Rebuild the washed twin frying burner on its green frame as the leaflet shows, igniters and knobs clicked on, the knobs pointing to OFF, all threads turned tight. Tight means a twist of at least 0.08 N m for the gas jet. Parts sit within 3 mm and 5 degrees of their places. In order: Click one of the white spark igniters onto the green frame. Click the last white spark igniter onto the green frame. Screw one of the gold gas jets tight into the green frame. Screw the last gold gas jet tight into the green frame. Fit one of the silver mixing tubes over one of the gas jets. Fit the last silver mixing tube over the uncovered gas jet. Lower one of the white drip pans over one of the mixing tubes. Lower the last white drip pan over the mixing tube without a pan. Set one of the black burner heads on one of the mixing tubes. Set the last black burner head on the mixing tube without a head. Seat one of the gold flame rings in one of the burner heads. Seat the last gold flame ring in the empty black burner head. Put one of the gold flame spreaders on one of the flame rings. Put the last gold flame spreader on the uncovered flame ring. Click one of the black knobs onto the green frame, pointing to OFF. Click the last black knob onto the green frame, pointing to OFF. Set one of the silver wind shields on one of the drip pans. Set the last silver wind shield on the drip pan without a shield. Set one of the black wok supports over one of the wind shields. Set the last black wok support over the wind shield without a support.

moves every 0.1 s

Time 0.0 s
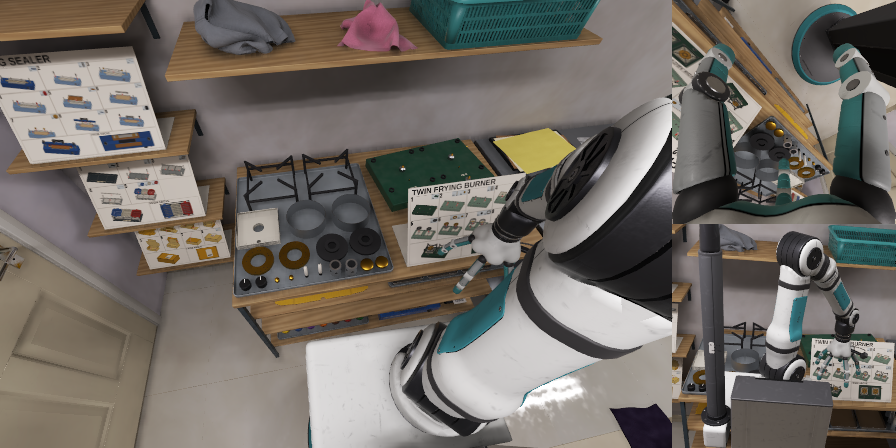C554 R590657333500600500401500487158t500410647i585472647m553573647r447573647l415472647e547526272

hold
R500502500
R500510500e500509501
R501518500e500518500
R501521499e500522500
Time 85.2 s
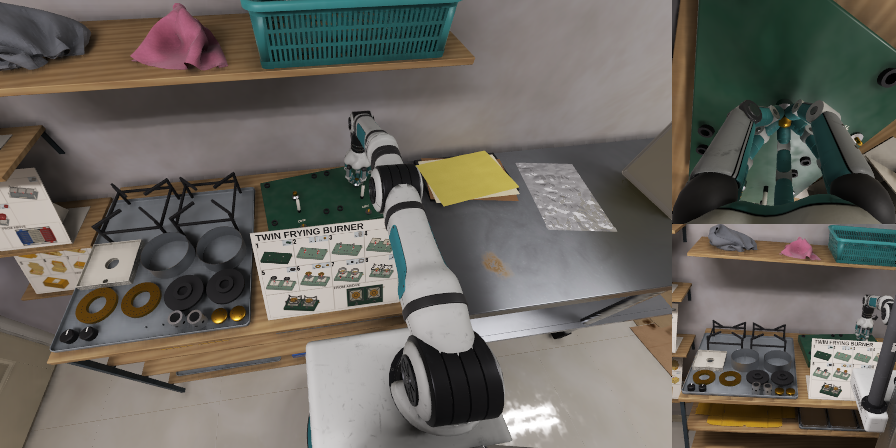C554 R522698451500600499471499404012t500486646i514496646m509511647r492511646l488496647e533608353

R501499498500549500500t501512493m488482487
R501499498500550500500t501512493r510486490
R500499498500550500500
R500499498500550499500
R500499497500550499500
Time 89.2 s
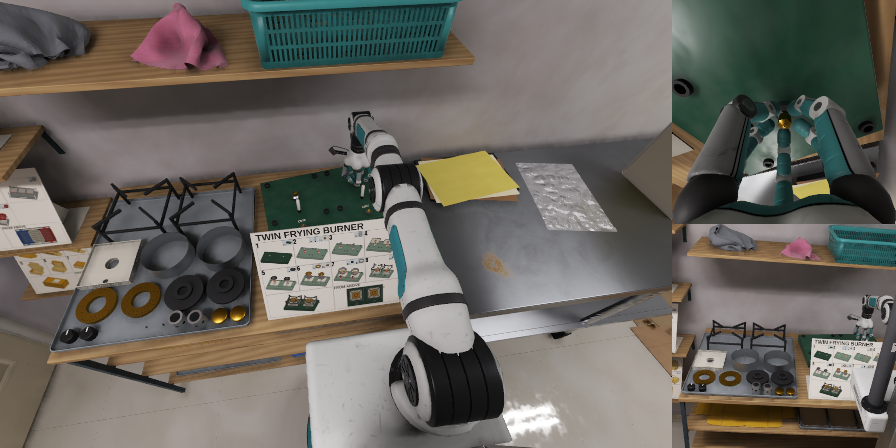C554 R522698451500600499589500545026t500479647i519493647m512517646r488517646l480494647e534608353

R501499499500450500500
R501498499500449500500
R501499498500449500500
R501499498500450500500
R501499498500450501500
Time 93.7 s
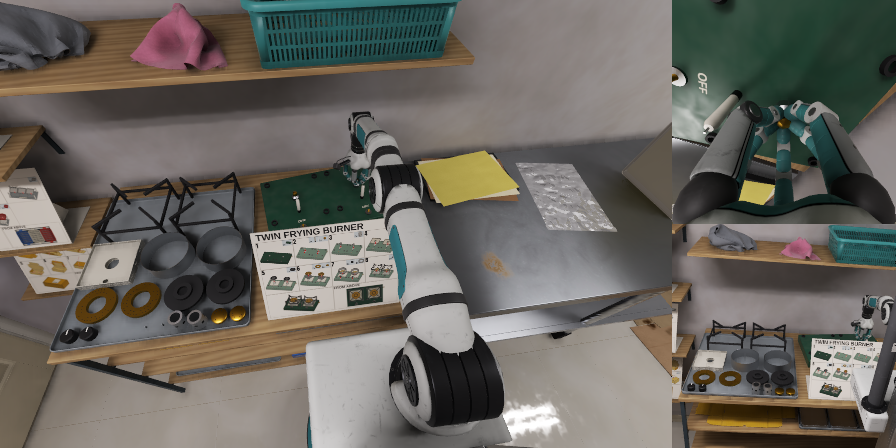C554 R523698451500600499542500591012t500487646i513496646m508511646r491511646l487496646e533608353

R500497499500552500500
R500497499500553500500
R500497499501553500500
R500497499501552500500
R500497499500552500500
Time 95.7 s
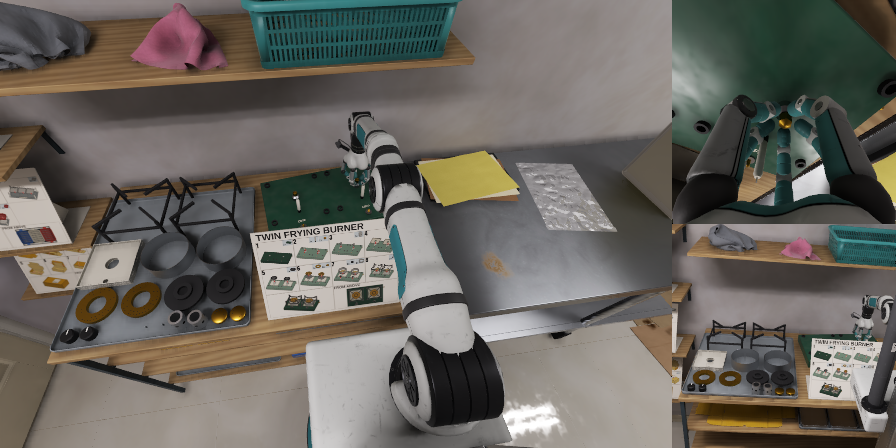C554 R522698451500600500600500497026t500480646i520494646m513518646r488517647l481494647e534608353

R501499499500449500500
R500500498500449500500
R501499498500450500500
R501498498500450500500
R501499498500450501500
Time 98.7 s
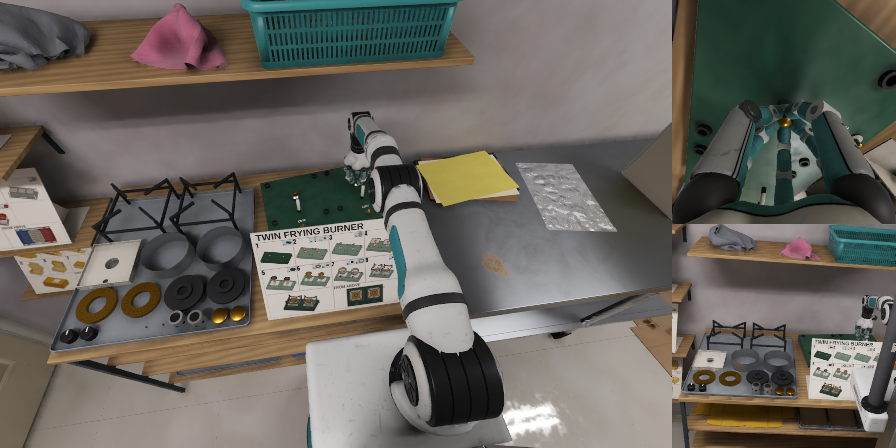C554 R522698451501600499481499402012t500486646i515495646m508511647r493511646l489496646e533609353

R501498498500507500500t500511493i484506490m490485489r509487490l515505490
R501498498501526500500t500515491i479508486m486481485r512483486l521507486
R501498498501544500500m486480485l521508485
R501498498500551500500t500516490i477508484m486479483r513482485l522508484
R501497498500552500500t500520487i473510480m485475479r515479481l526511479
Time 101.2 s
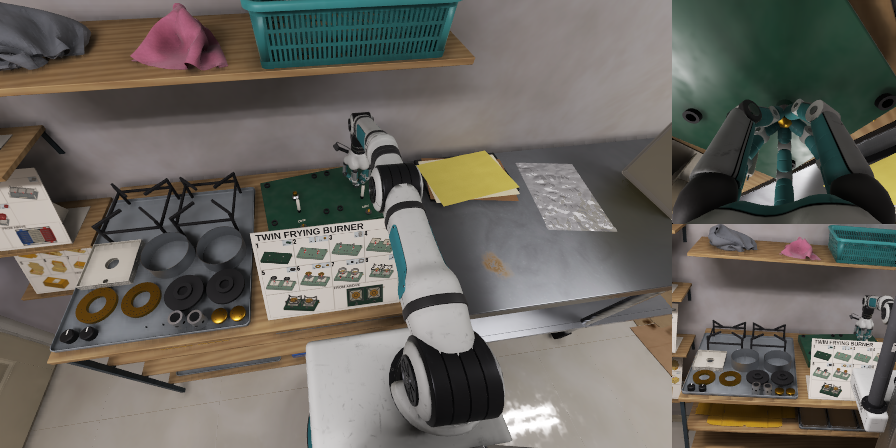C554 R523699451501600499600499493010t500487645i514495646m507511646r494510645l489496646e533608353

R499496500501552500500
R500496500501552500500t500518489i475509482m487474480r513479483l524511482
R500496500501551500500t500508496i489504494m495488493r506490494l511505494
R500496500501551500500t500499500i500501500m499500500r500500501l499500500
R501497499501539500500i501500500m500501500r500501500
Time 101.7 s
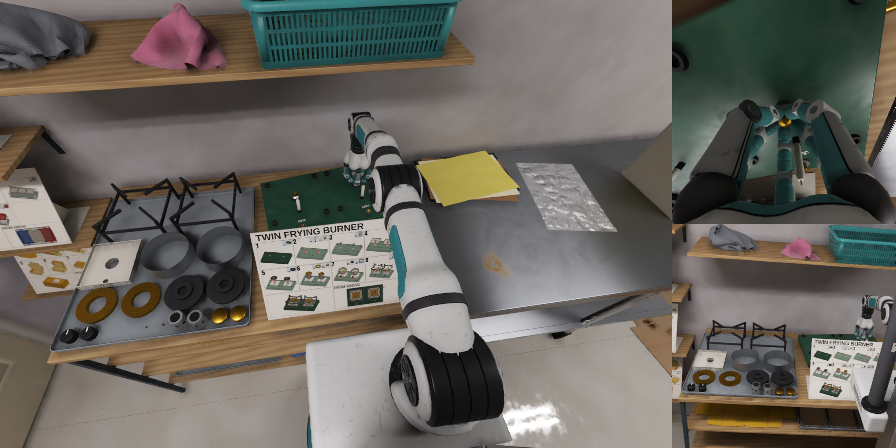C554 R522698451501600499549499413012t500486646i515495646m508512647r493511646l488496647e533609353

R501498499501519500500t500499499m500500499r500500499
R501498499500492500500t500500499i500500499m500500499r500500498l500500499
R501498499500466501500t500498499i501500499m501501499r499501498l499499499
R501498499500453501500t500497500i503499499m502502499r498502499l497499499
R501499498500450500500t500498500l497499499
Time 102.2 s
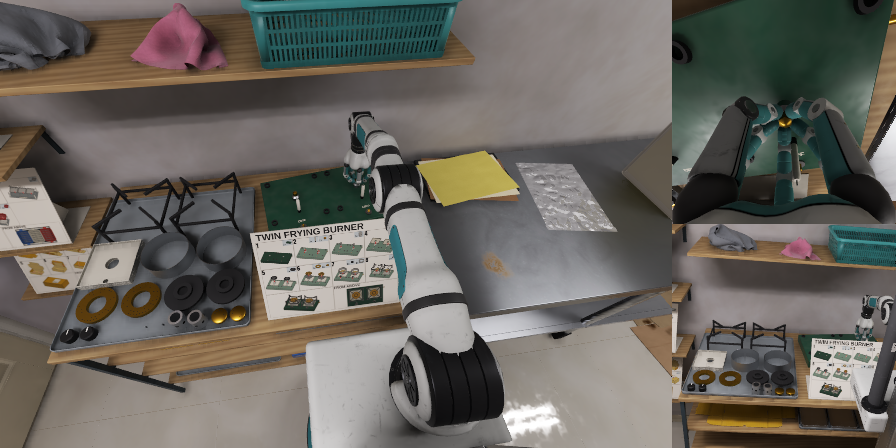C554 R522698451500600499570500429019t500483645i517494646m509515647r491514646l486495646e534609353

R501499498500449500500i501499500m502501499
R501499498500449500500m501501500r499501500l498500500
R501499498500449501500t500499501i500500501m501501501l497499501
R501499498500449501500m501501501r499501501
R501499498500450500500t500498501i501500501r499501501
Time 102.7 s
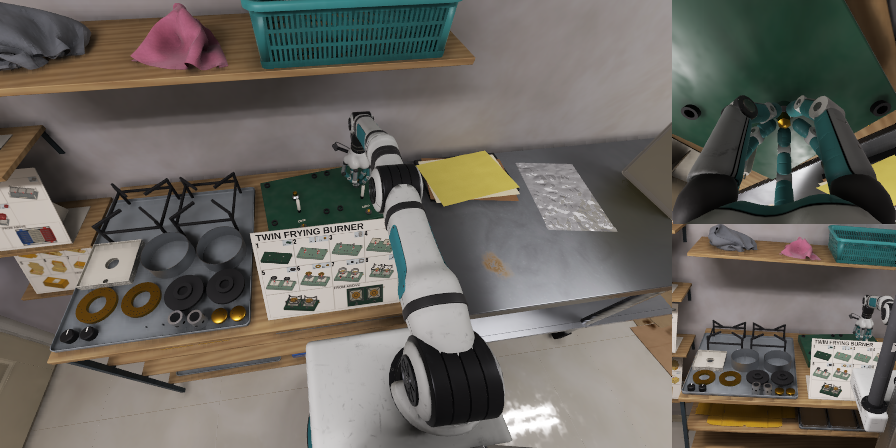C554 R522698451500600500598500519022t500481646i518493646m511517647r489515646l482494646e534608353

R501499498500450500500r499501501l498500501
R501499498500449500500
R501499498500449500500
R501498498500450501500
R501498499500450501500
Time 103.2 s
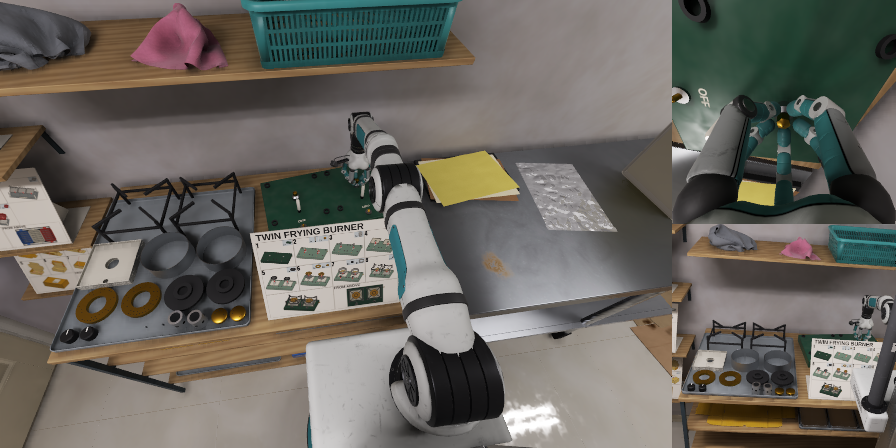C554 R522698451500600500539500592024t500480646i519493647m511517647r489516646l481494647e533608353

R501498499500450500500
R501499498500449500500
R501499498500449500500
R501499498500450500500
R501499498500450500500
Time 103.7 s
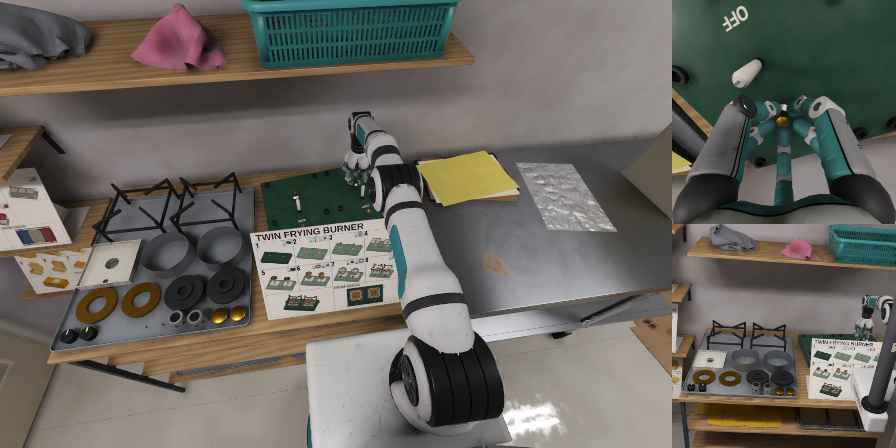C554 R522698451500600500446500584024t500480646i519493647m511517647r489516646l481494647e533608353

R501499498500449500500t500501500i499501500m499498500r500499500l501500500
R501499498500449500500t500504500i496502500m497496500r502497500l505501500
R501499498500450500500t500505500i495502500m497495500r503496500
R501498499500464500500t500505500i495502500m497495500r503496500l505502500
R501498499t500501500i495502500m497495500r503496500l505502500
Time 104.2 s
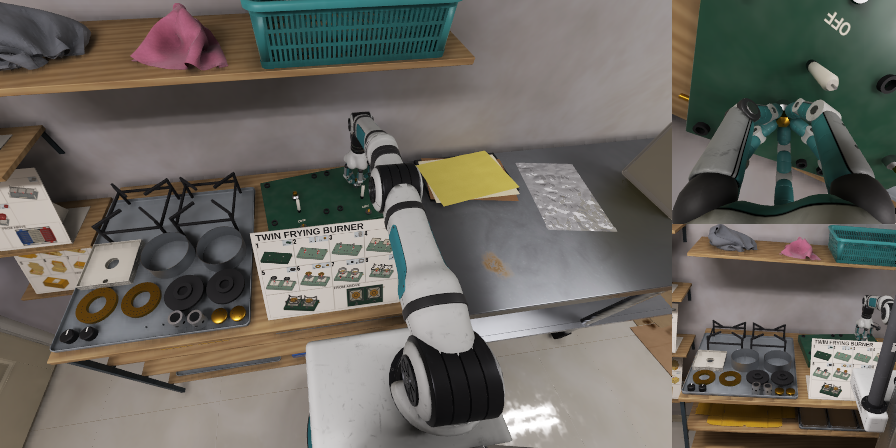C554 R522698451501600500401501511016t500484647i515495647m509513647r491513647l484495647e533608353

R501499498500499500500t500499500i499500500m496495500r503496500l506502500
Ri499500499m499499499r503496500l501500499
Rt500507497i490503494m494492494r505494495l509503494
Rt500516491i478507486m487482485r511484486l521507485
Rt500518490i474508483m485479483r514481483l525509483
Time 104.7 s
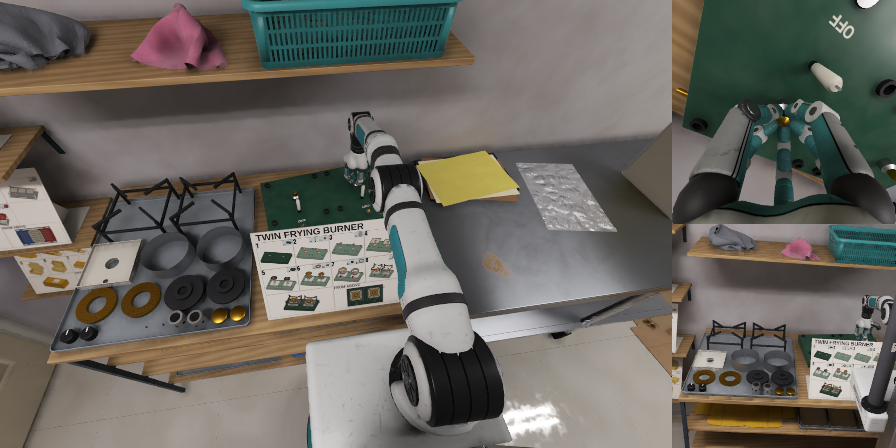C554 R522698451501600499401501510011t500485646i514496647m508511647r493510646l486495647e533608353

Ri476508484r513482485l524508484
Rl524506485
R502497498i476506485
Rr513483486
Rt500517490i475506483m484479482r514482484l525505483
Rt500519488i472507480m483477480r516480482l528506480
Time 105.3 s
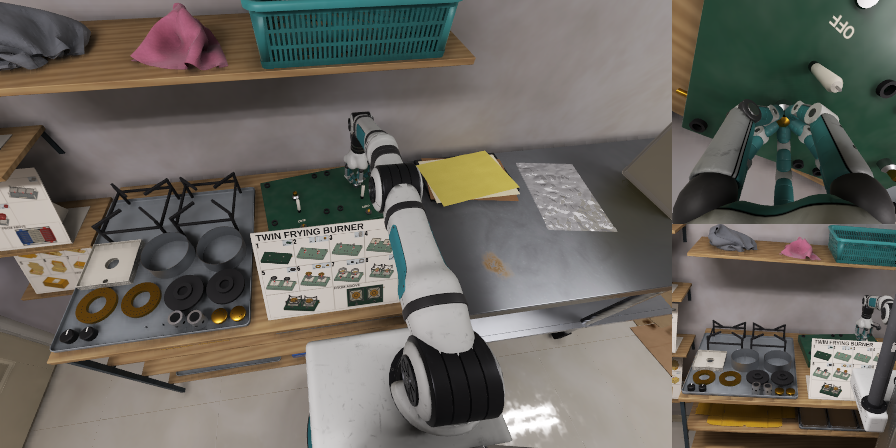C554 R523698451501600499401501510010t500485646i513497647m507510647r493510646l487497647e534608353

Rt500521486i469508476m481475476r518478479l531507477
R502497498500506501500t500522485i468508475m480474475r518477477l532507475
R502497498500525500500
R502497498500543500500i468507475
R502497498500551500500
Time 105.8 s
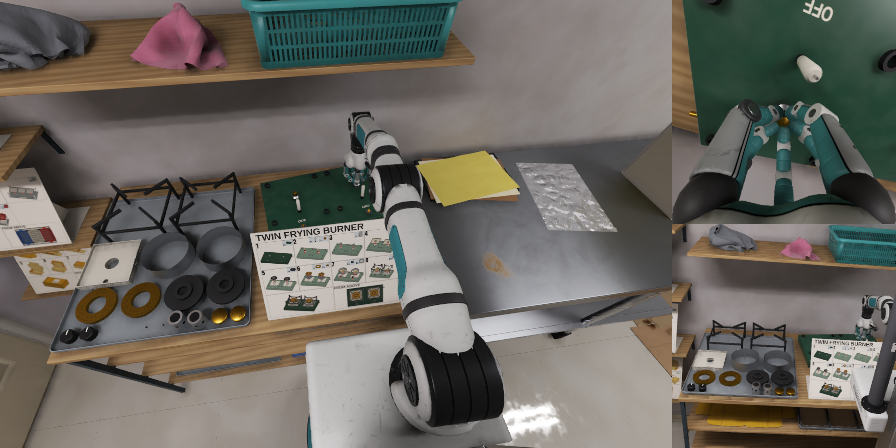C554 R523698451500600499410500544010t500486646i513498647m507510647r493509645l487497646e534608353

R502497497500550500500
R501497497500542500500r518478478
R501497497500535500500
R501497497500532500500
R501497497500531500500
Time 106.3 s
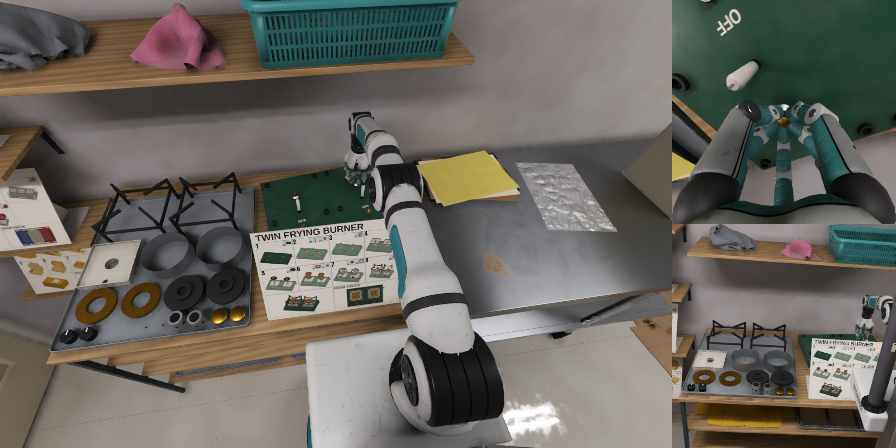C554 R523698451500600500467500594010t500486646i513498647m506511647r493509645l487497646e534608353

R501497497500530500500
R501497497500530500500i468506475m482473475r519478479l532506476
R501497497500531500500
R500497497500531500500
R500497497500530500500
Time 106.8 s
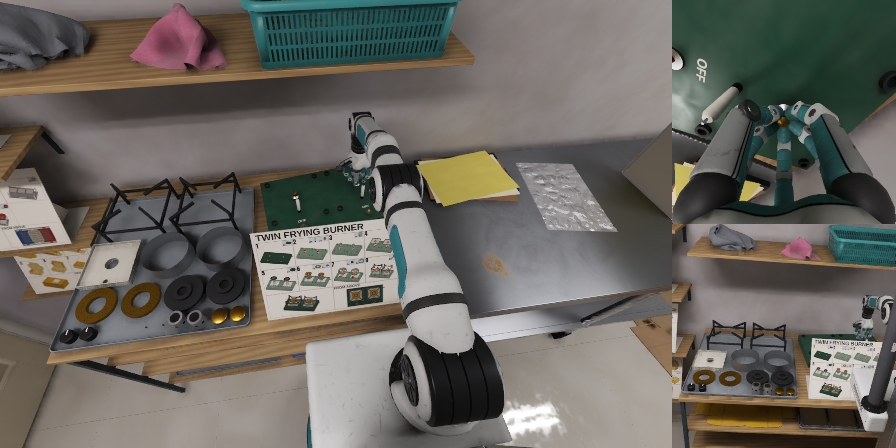C554 R523698451500600500524500597010t500486646i513497647m507510647r493510646l487497646e534608353

R500497497500530500500
R500497497500531500500i467507474m480474475r517478479l532504476
R499497497500531500500
R499497497500531500500r514477480l531501477
R499497498500531500500
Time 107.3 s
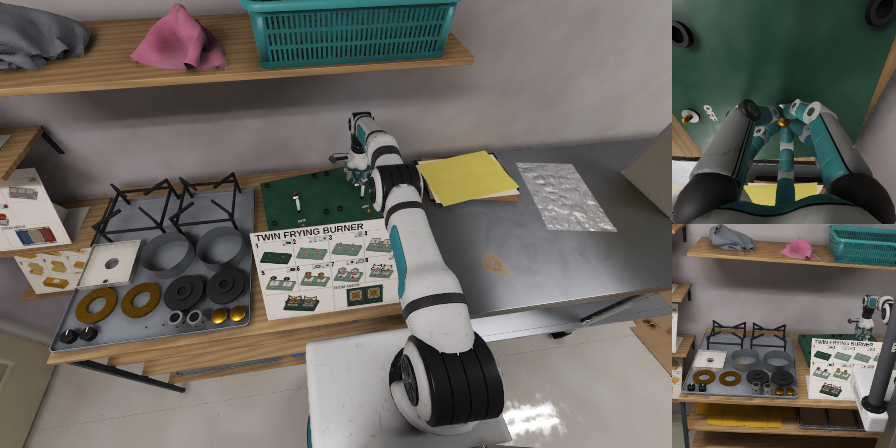C554 R523698451501600499573500568010t500486646i513493647m508509647r498512645l488498646e533608353

R499497498501530500500t500522485i468512473m479475475r511475481
R499497497501530500500i470515474m478476475r509475481l532499477
R499497497500531500500i471517474m476478475r507474482l533496477
R499496498500531501500t500522485i472519474r505474482l533493477
R499496498500531501500i473521474m474480475r503473482l532491477
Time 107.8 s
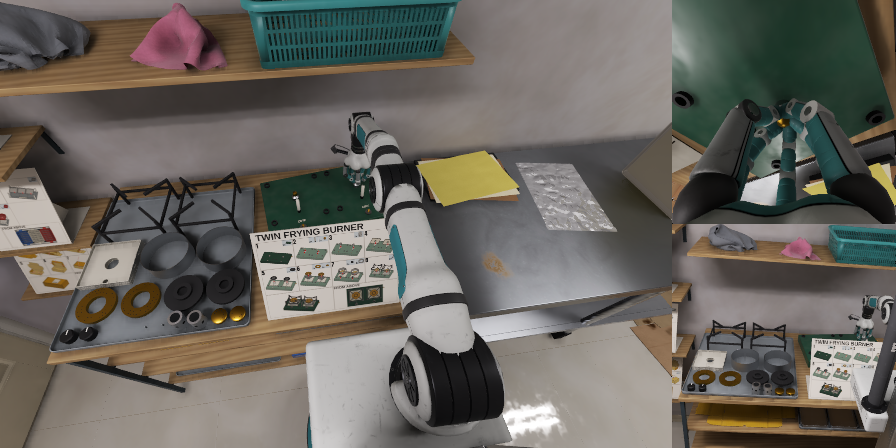C554 R523699451500600499599500517010t500486646i510490646m511506646r501512644l488502645e534608353

R499496498500531500500i473522474m473480475r502473483l533490477
R499496498500531500500i474524474m472481475r500472483l533487477
R499496498501529500500i476526475m471483476r498472484l533483478
R499496497500522500500i476527475m471485477r496472485l534478477
R499496497500514500500t501524484i477527476m471488479r495473487
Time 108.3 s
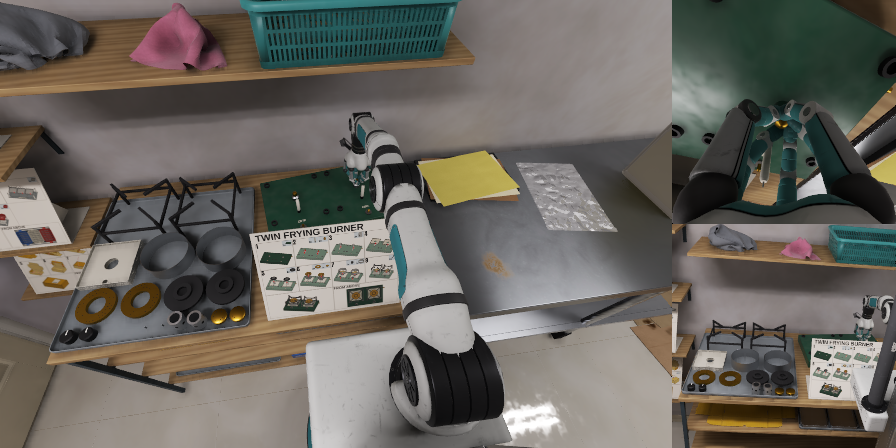C554 R523699451500600499594499466008t500486646i507490644m510502644r503510642l488507644e534608352

R499495496500511500500t501524483i479528476r493472486l535476477
R499495496500511500500t501523484i480529476m471489479r492471486
R499496496500511500500
R499496495500513500500t501522485m470490479r492470485l535473477
R499496495500520501500t501522484i480528477m469491479r491472486
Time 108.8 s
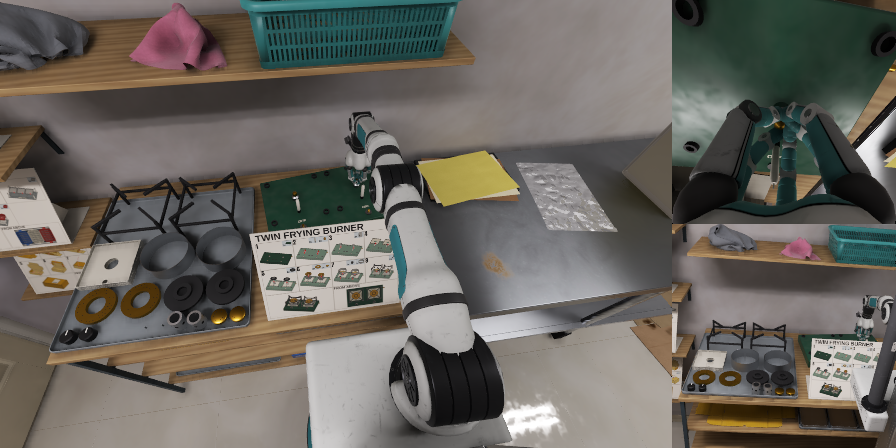C554 R523699451501600500585499447005t500487645i507494644m508501644r504508641l488510643e534608352

R498496494500527501500t500521486i475512479m480483479r506478483l530492480
R496497494499530500500t500520487l531492479
R496497494499528500500
R497496495499517500500r505480484l529490481
Rl527489482
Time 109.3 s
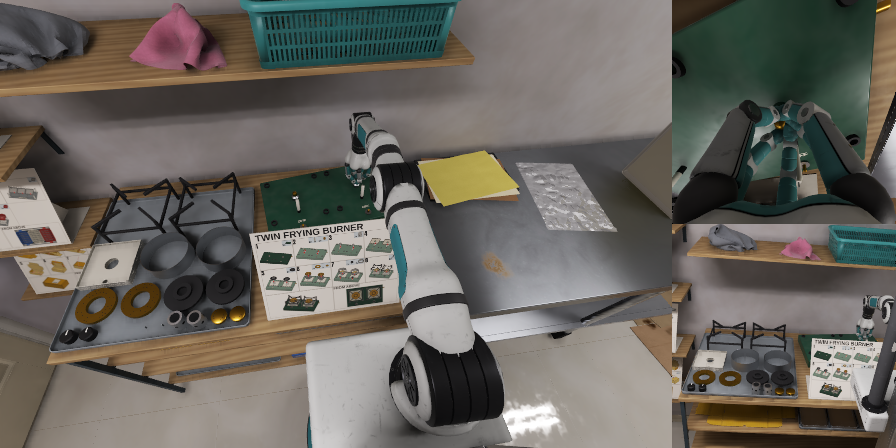C554 R523699451501600500553499415007t500487646i506489644m512497642r506506640l490512642e534608353

R497496496500502501500
R497496496500501501500
hold
Rm477487481r503481486
R500499498500500500500
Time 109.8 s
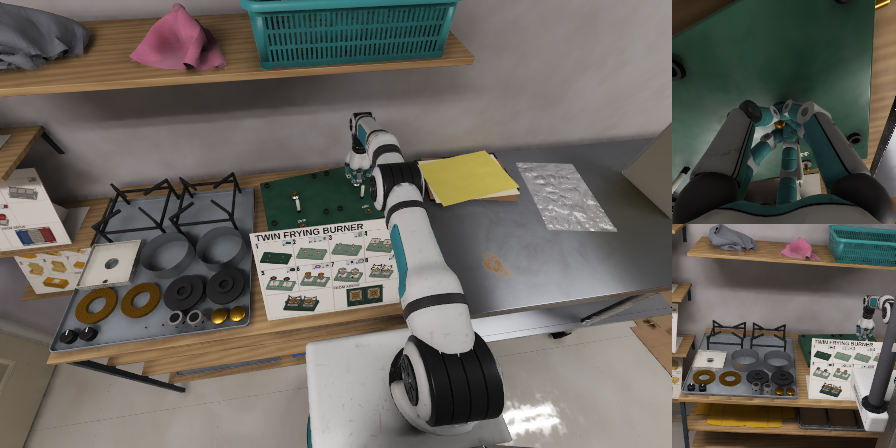C554 R523699451500600500552500415007t500486646i506488644m512497642r506506639l491512642e534607353

hold
Ri476517478l527488482
Rt500522485
R501499498500500500500m476487481l528489482
hold
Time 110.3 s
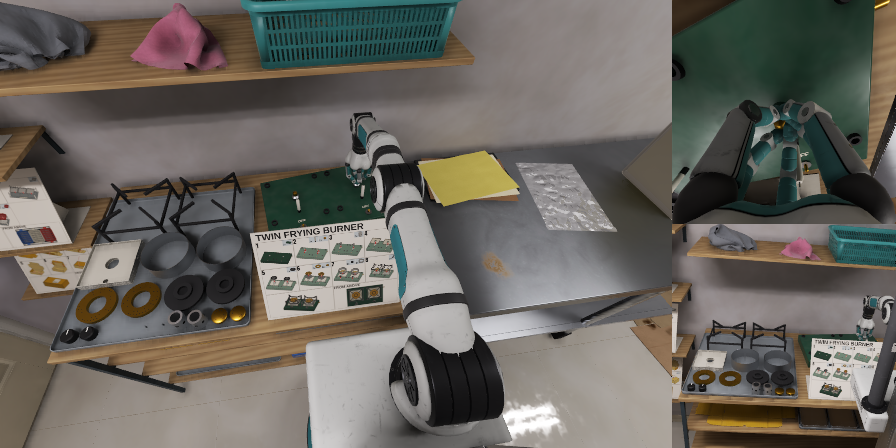C554 R524699451500600500552500415007t500486646i506489645m512497642r506506639l491511642e534608353

Rm477487481r503481486
Ri476518478r502481486
Rt500519487i478513481m482485482r504485488l526493483
R499498498499508500500t500508495i491509493m493493493r499492495l512496494
R497497497499519500500t500499500i503501500m503500500r497500500l499500500
R497496497500518500500t500498500i504502500m503501500r495501501
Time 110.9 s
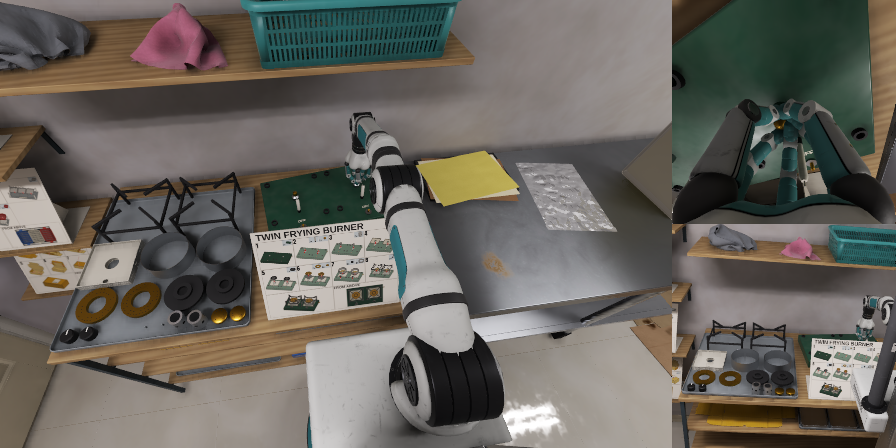C554 R524699451501600499540499408011t500485646i508488645m515498643r507506638l491512642e534609353

R497497498t500497499i507503500m503504500r490504503l495495501
R498499498500488501500t500496499i508504501m504506500r488506505l494492502
R498499498500465501500t500495499i508503501m504506500r488507505l493492502
R498499498500452500500t500496500i509504501m500509501r483509508l491490503
R499500498500449500500t500498501i507504501m499508502r481510509l493486503
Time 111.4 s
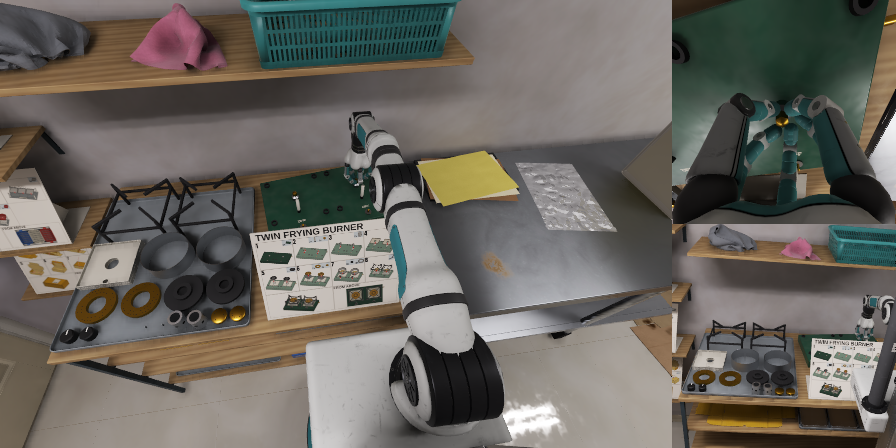C554 R523698451500600500571499429022t500478646i518491646m521506644r499513641l483504644e533608353

R500500498500449501500t500500501m497507502r484509507l497490502
R501499498500449501500i501502500m495506501r492503503l500494501
R502499498500450500500t500501500i500500501m495505501r499498500
R502498498500450500500i499500501m496503501r502496499
R501498498500449500500i499500500r503497499
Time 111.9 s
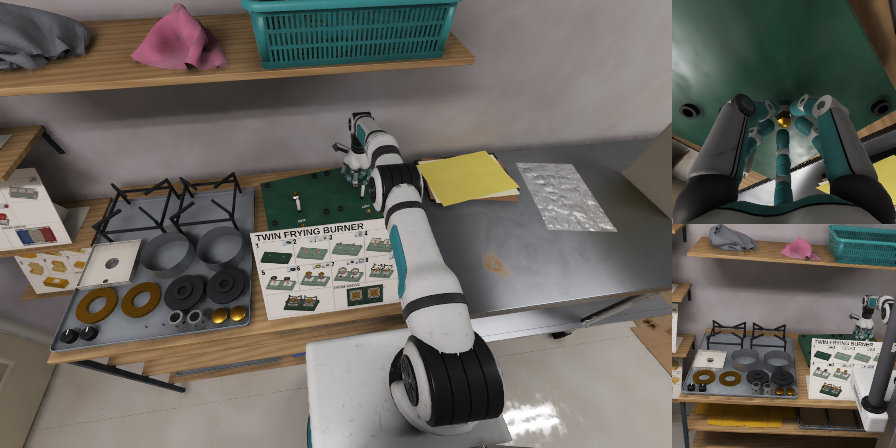C554 R523698451500600499598500519029t500478647i522495647m515516646r485518647l480494646e534608353

R501499498500449500500m498501500
R501499499500450501500i499500500
R501499499500450501500t500501500i499499500r501500500
R501499498500449500500
R501499498500449500500
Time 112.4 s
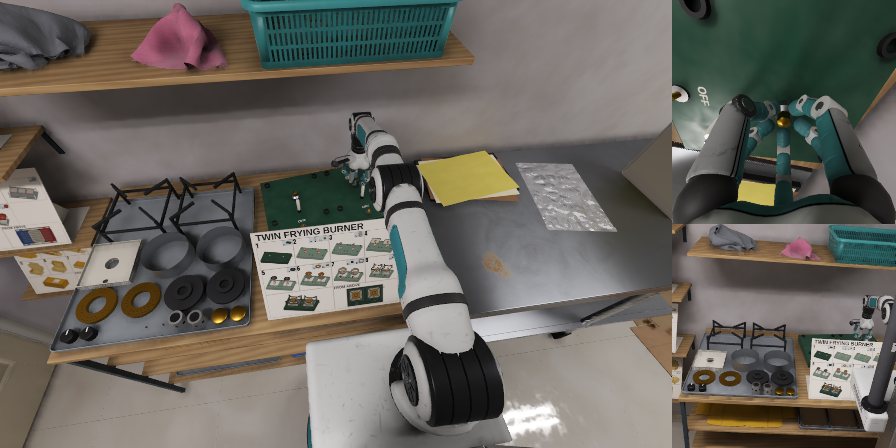C554 R523698451500600500538500592026t500479647i521494647m513517646r487517647l480494646e534608353

R501498498500450500500i499500500m499500500r501500500
R501498498500450500500
R501498498500449500500i499500500
R501499498500449500500
R501499499500450500500
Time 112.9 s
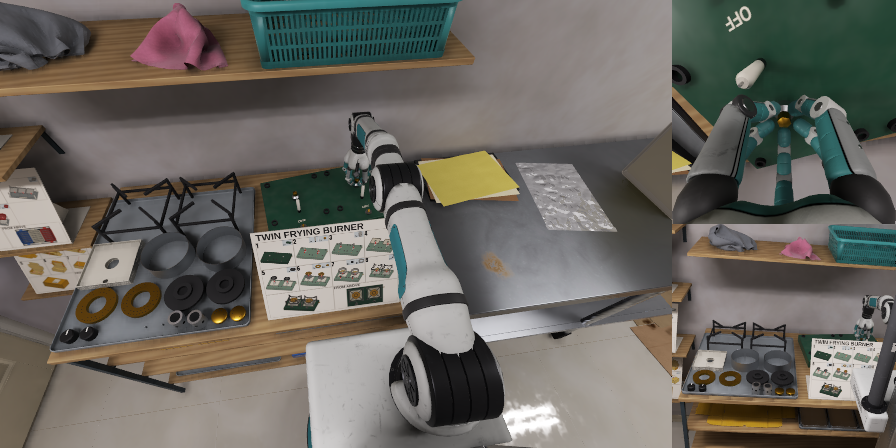C554 R523698451500600500445500583025t500480647i520494647m512517646r488517647l480494646e534607353

R501499499500450500500t500501500i498500500m500499500r501498500
R501499498500449501500t500505500i495501500m497496500r503496500l504501500
R501499498500450501500r503496500
R501498498500466500500t500505500i494502500m497496500r503495500l504501500
R501499498500489500500t500505500i494502500m497496500r503495500l504501500
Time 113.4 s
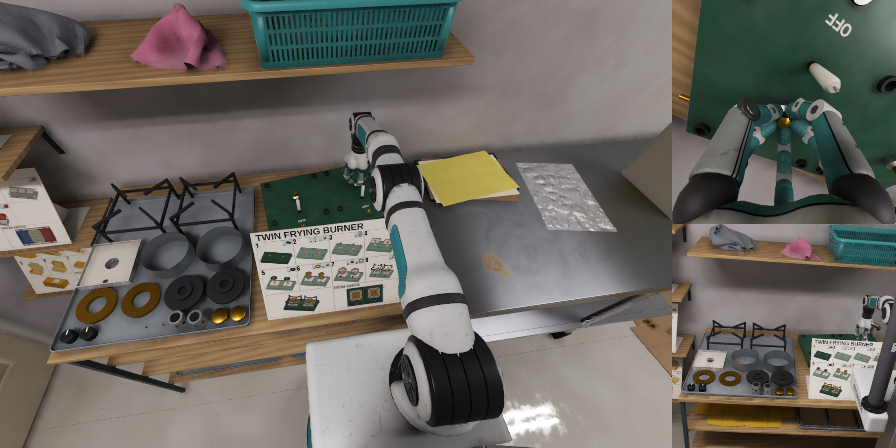C554 R523698451500600500401500512017t500484647i515495647m510513647r490513647l483495646e534608353

Rt500505500i494502499m497496500r501499499l504501500
Rt500500499i499501499m500499500l504501500
Rt500502498i496502498m498497498r503497498l502500499
Rt500512494i484505491m491487491r511485491l513504492
Rt500520488i473509481m484478481r517476482l524507483
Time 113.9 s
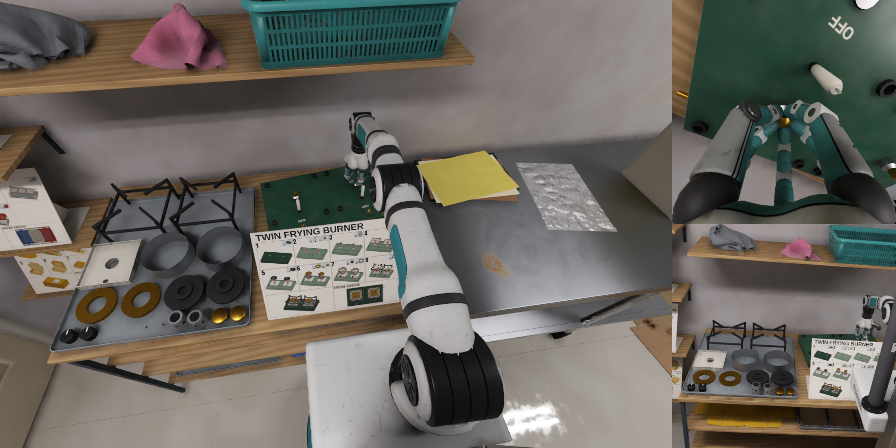C554 R523698451500600499401500511013t500486647i513496647m508512647r491512647l486496646e534608353

Rt500525484i467511474m481473475r520472475l529510477
R500498499t500523485m482474477r519473476
R500498499t500517490i477509484m488480485r513479484l520507486
Ri477509484l521507486
Rt500520488i474510480m486477482r515476481l524508483
Rt500522486i471511477m484475479r517474478l526509480
Rt500524484i469512475m483474477r517472476l528510478
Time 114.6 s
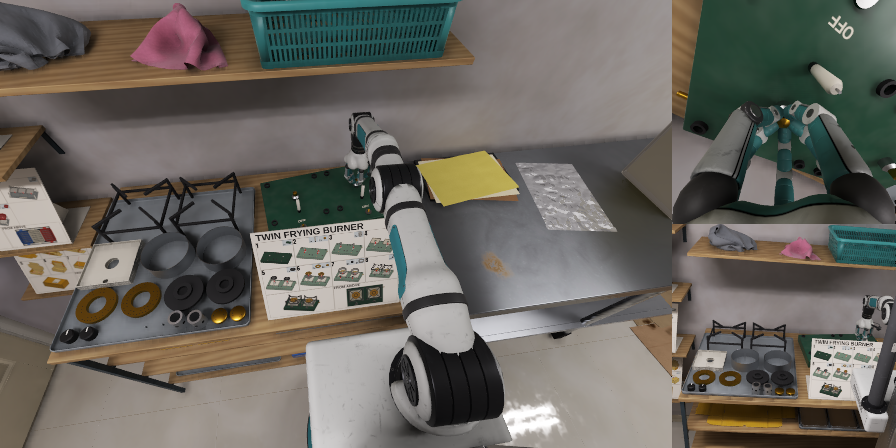C554 R523698451500600499401500512011t500487647i512495647m507511646r493511647l487496646e534608353

R500498499500507500500
R500498499500527500500
R500498499500544500500
R500498498500551500500i470514475r514471477l528507479
R500498498500550499500i470517474m479478478r510470478l529503479
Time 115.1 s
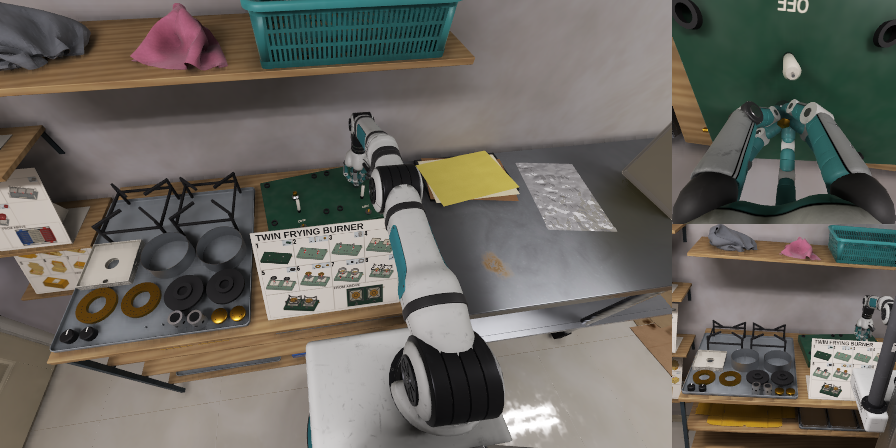C554 R523699451500600499423500563010t500487647i510491647m511506645r499513646l487501645e534608353

R500498498500542500500i472520474m477480478r506469478l529499479
R500498498500536500500i474522475m475483479r503467478l529494480
R500498499500533500500i475524475m474485480r503467478l530489480
R501497499501532500500t501524483i477525477m475488481r502466478l531485480
R501497498501533500500t501524483i478526477m474491483l532481480
